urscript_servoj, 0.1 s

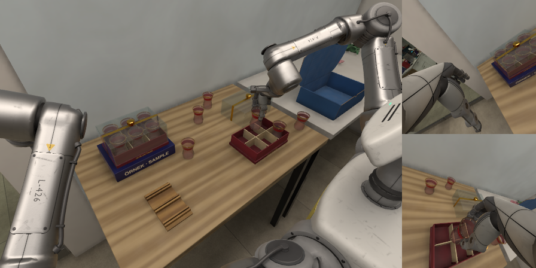R joints 129 68 -105 124 -90 88 -65, 486 -201 192, 1 1 -100, 76 -65 1, 44, tips 13 19 134, 26 79 135, 7 79 135, -11 46 60. L joints 61 85 -26 106 82 -88 35, 622 461 275, 0 0 -100, -100 0 0, 104, tips 9 10 133, 25 -112 135, 6 -113 135, -11 -113 131. Torso joints 597. Base. Camera 99 445 700, 56 -50 -66, -66 -75 2
servoj([2.2546, 1.1880, -1.8340, 2.1578, -1.5770, 1.5356, -1.1331]) # right
rq_move(147) # right
set_thumb([0.013, 0.019, 0.134]) # right
set_index([0.026, 0.079, 0.135]) # right
set_middle([0.007, 0.079, 0.135]) # right
set_ring([-0.011, 0.046, 0.060]) # right
servoj([1.0611, 1.4873, -0.4599, 1.8423, 1.4378, -1.5293, 0.6082]) # left
rq_move(0) # left
set_thumb([0.009, 0.010, 0.133]) # left
set_index([0.025, -0.112, 0.135]) # left
set_middle([0.006, -0.113, 0.135]) # left
set_ring([-0.011, -0.113, 0.131]) # left
set_torso([0.597])
set_base([0.000, 0.000, 0.0000])

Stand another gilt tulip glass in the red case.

servoj([2.2835, 1.3413, -1.8335, 2.2528, -1.5761, 1.5623, -1.2093]) # right
rq_move(184) # right
set_thumb([0.014, 0.032, 0.132]) # right
set_index([0.025, 0.073, 0.134]) # right
set_middle([0.007, 0.073, 0.133]) # right
set_ring([-0.011, 0.045, 0.061]) # right
servoj([1.0608, 1.4865, -0.4612, 1.8417, 1.4356, -1.5289, 0.6075]) # left
set_base([0.000, 0.000, 0.0004])
